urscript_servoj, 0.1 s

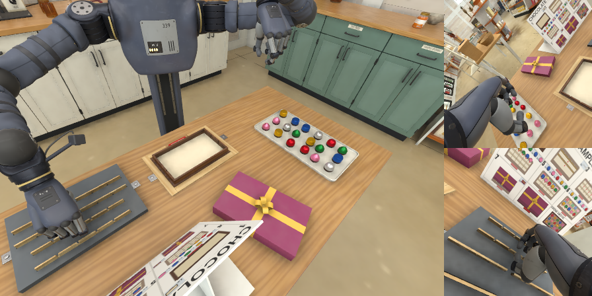R joints 67 50 -67 79 73 -55 4, 658 -297 10, 0 0 -100, 92 38 0, 2, tips 18 34 106, 18 59 108, 6 44 75, -10 40 66, -21 39 60. L joints 102 64 -66 125 82 -98 58, 452 246 264, 0 0 -100, -100 0 0, 22, tips 16 -21 106, 17 -73 108, 6 -44 74, -10 -40 66, -22 -39 60. Torso joints 644. Base. Camera 966 -67 515, -64 26 -72, 33 94 4
servoj([1.1714, 0.8800, -1.1750, 1.3834, 1.2671, -0.9566, 0.0688]) # right
rq_move(249) # right
set_thumb([0.018, 0.034, 0.106]) # right
set_index([0.018, 0.059, 0.108]) # right
set_middle([0.006, 0.044, 0.075]) # right
set_ring([-0.010, 0.040, 0.066]) # right
set_little([-0.021, 0.039, 0.060]) # right
servoj([1.7785, 1.1096, -1.1460, 2.1792, 1.4305, -1.7021, 1.0204]) # left
rq_move(196) # left
set_thumb([0.016, -0.021, 0.106]) # left
set_index([0.017, -0.073, 0.108]) # left
set_middle([0.006, -0.044, 0.074]) # left
set_ring([-0.010, -0.040, 0.066]) # left
set_little([-0.022, -0.039, 0.060]) # left
set_torso([0.644])
set_base([0.000, 0.000, 0.0000])

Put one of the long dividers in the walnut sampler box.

servoj([1.1507, 0.8747, -1.1772, 1.3739, 1.2584, -0.9339, 0.0651]) # right
rq_move(250) # right
set_index([0.019, 0.059, 0.107]) # right
set_ring([-0.010, 0.041, 0.067]) # right
set_little([-0.021, 0.039, 0.059]) # right
rq_move(195) # left
set_index([0.016, -0.073, 0.108]) # left
set_middle([0.007, -0.044, 0.075]) # left
set_ring([-0.010, -0.040, 0.067]) # left
set_little([-0.021, -0.039, 0.060]) # left
set_base([0.000, 0.000, -0.0002])
